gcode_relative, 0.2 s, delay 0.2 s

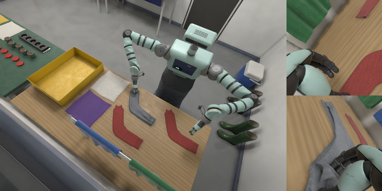R 409 -296 815, 7 4 -100, 88 47 8, 38, tips 12 14 104, 18 65 106, 3 65 105. L 564 245 952, 0 0 -100, -97 26 0, 40, tips 13 -13 104, 18 -66 106, 3 -66 106. Base. Camera 1013 -14 1832, -50 -16 -85, -46 88 10

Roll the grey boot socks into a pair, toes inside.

T1 G91 G1 X0.0 Y0.0 Z0.0 A0.0 B0.0 C0.0 S17.7
T1 M100 (thumb) 0.4 5.5 -1.4
T1 M100 (index) 0.0 -3.4 -0.7
T1 M100 (middle) 0.0 -2.4 -0.5
